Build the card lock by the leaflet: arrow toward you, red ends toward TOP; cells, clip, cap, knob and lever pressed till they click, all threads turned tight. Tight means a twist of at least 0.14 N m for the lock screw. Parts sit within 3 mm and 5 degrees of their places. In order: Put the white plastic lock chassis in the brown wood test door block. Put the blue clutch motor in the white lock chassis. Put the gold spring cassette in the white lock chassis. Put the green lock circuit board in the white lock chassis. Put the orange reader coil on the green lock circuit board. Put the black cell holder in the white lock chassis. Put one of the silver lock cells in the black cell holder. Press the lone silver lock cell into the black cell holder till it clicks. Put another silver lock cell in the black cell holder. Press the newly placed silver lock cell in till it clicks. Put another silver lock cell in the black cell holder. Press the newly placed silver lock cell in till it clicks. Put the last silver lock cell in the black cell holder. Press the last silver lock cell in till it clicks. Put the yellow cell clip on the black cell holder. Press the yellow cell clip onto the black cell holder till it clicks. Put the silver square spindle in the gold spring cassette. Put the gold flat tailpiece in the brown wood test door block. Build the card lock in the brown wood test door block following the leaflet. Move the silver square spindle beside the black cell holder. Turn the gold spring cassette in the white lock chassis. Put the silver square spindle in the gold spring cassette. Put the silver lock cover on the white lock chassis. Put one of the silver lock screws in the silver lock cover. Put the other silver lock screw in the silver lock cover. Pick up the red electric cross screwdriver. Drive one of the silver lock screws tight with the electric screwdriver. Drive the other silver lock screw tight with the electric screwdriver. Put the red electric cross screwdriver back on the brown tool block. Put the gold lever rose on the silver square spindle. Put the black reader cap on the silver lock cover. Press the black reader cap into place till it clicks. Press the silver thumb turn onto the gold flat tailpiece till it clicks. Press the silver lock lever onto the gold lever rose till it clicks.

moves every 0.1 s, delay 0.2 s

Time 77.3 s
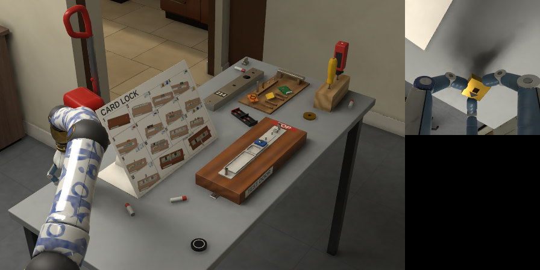C534 R400783591500600500454500411032t500483631i523512632m475513632e432689523

R530491461500508500500m509498496
R534490456499510500500
R536490455499511500500
R538490456499513500500
R539490457499514500500
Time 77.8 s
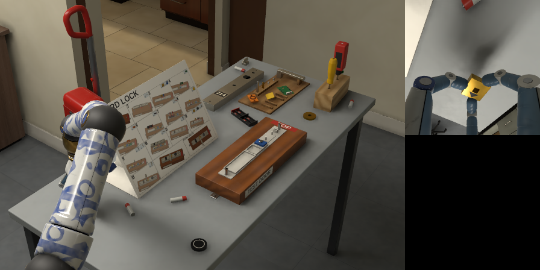C534 R416778571500600501441501419032t500483631i523512632m475513632e446670510

R541490459499514500500
R544490461499515500500
R545490464499515500500
R547490466499515500500
R548490467498515500500t500501500
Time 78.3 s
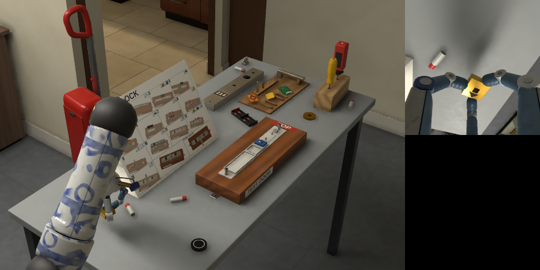C534 R437773550500600501422501437032t500483631i523512632m475513632e454656491

R549490469499515500500
R550490471499514500500
R550490473499514500500
R551490474499513500500i490499496
R552490475499512500500m510498496
